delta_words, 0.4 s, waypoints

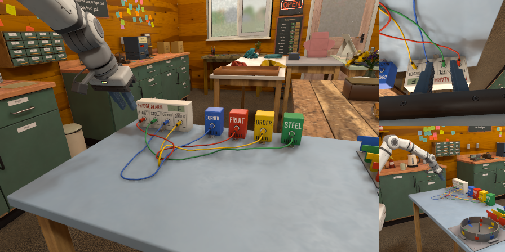R -185 179 631, 19 86 47, -93 0 37, 26. Camera 312, -2 37 93, 100 4 0

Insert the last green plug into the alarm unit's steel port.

R left 1 up 1 near 1 tipaway 0
